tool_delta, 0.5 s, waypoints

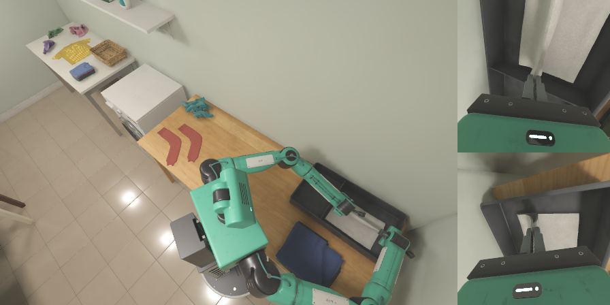R 738 1300 250, 30 90 33, -59 44 -68, 4. L 553 1295 418, 30 89 33, -59 45 -67, 4. Base. Camera 1415, -7 84 53, 100 8 0

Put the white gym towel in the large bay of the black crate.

R500542520491500500498 L500542519492500500498 B500500500
